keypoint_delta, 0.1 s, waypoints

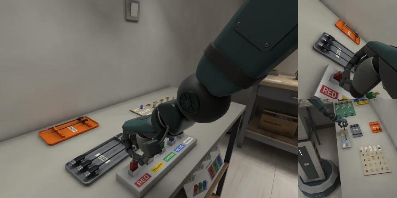R -22 271 322, -9 99 8, -66 -12 74, 0, tips 18 38 106, 19 51 108, 7 45 63. Base. Camera 328, 2 35 94, 100 -5 0

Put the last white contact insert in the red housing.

R500511500t501504498i501496498m500500500 B500500500
